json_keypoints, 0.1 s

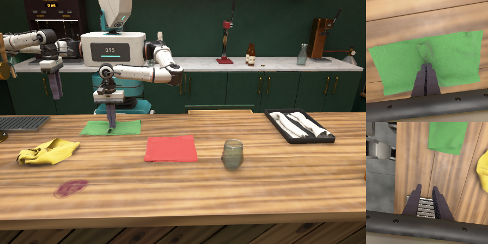R 403 -188 1072, 0 0 -100, 100 7 0, 29. L 426 58 935, 0 1 -100, 7 -100 -1, 2. Base. Camera 1569 420 1463, -91 -2 -40, -3 100 1
{"right": {"points": [403.3, -188.5, 1191.8, 378.5, -189.8, 1071.9, 427.2, -186.6, 1071.7]}, "left": {"points": [425.9, 57.5, 1054.9, 426.5, 47.1, 934.8, 424.9, 69.1, 934.9]}, "base": [0.0, 0.0, 0.000]}

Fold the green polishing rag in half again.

{"right": {"points": [403.6, -188.5, 1191.7, 378.5, -189.8, 1071.9, 427.2, -186.6, 1071.6]}, "left": {"points": [426.0, 57.4, 1052.1, 426.6, 48.0, 932.0, 425.2, 68.0, 932.1]}, "base": [-0.1, 0.0, 0.000]}
